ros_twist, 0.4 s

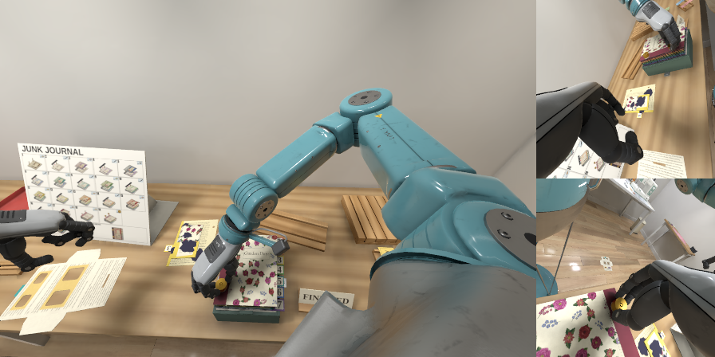R 329 -98 118, 0 -1 -100, 15 99 0, 17, tips 14 29 124, 25 61 126, 7 62 125. L 548 102 202, 0 0 -100, -1 100 0, 20, tips 17 -22 106, 17 -71 108, 6 -43 74. Base. Head -43 40. Camera 135 -58 561, 56 -52 -64, -68 -73 0

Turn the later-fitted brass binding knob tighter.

right_twist: {linear: {x: 0.000, y: 0.000, z: 0.000}, angular: {x: 0.00, y: 0.00, z: 0.00}}
right_gripper: {position: 0.028}
right_thumb: {thumb_x: 0.000, thumb_y: -0.021, thumb_z: 0.001}
right_index: {index_x: 0.001, index_y: 0.025, index_z: 0.001}
right_middle: {middle_x: 0.000, middle_y: 0.022, middle_z: 0.001}
left_twist: {linear: {x: 0.000, y: 0.000, z: 0.000}, angular: {x: 0.00, y: 0.00, z: 0.00}}
left_gripper: {position: 0.020}
left_thumb: {thumb_x: 0.000, thumb_y: 0.000, thumb_z: 0.000}
left_index: {index_x: 0.000, index_y: 0.000, index_z: 0.000}
left_middle: {middle_x: 0.000, middle_y: 0.000, middle_z: 0.000}
cmd_vel: {linear: {x: 0.000, y: 0.000}, angular: {z: 0.000}}
head: {pan: 0.00, tilt: 0.00}
